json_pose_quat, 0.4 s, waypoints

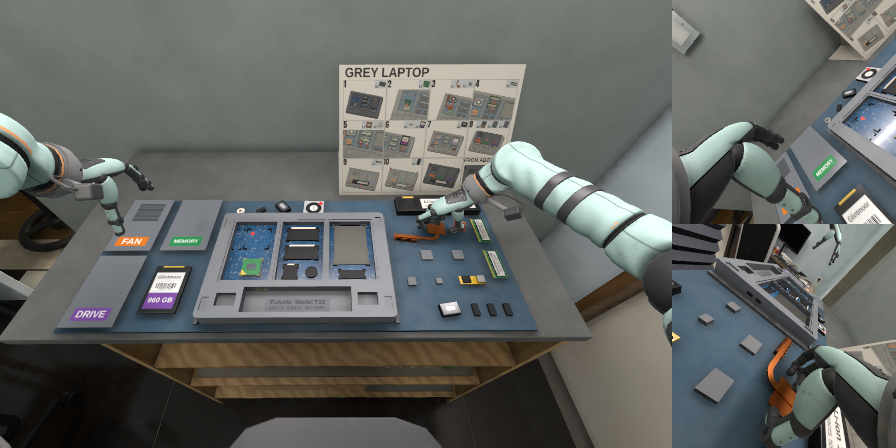R 542 -231 13, -11 2 -99, 12 99 1, 31, tips 13 9 91, 13 69 92, 5 37 62. L 461 333 186, 0 0 -100, -100 0 0, 81, tips 13 10 103, 18 -89 104, 3 -90 105. Base. Head 0 43. Camera 139 0 527, 64 0 -77, 0 -100 0
{"right": {"position": [0.542, -0.231, 0.013], "rotation": [0.057, -0.059, -0.997, -0.006], "gripper": 0.031, "thumb": [0.013, 0.009, 0.091], "index": [0.013, 0.069, 0.092], "middle": [0.005, 0.037, 0.062]}, "left": {"position": [0.461, 0.333, 0.186], "rotation": [0.001, 0.707, -0.707, 0.000], "gripper": 0.081, "thumb": [0.013, 0.010, 0.103], "index": [0.018, -0.089, 0.104], "middle": [0.003, -0.090, 0.105]}, "base": [0.000, 0.000, 0.000], "head": [-0.001, 0.752]}

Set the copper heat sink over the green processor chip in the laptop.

{"right": {"position": [0.542, -0.231, 0.009], "gripper": 0.029, "thumb": [0.013, 0.012, 0.091], "index": [0.013, 0.066, 0.092]}}
